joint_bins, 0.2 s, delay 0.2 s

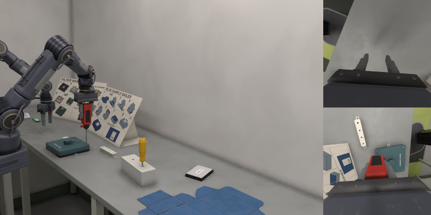R joints 10 31 21 92 -34 66 -46, 490 -211 197, -1 0 -100, -94 33 1, 42. L joints -3 49 5 88 -31 50 -47, 528 155 77, 0 0 -100, 96 27 0, 50. Torso joints 587. Base. Camera -678 -1422 651, 82 52 -24, 55 -84 4

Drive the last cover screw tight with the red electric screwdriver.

128 128 128 128 128 128 128 66 128 128 128 128 128 128 128 117 128 128 128 128
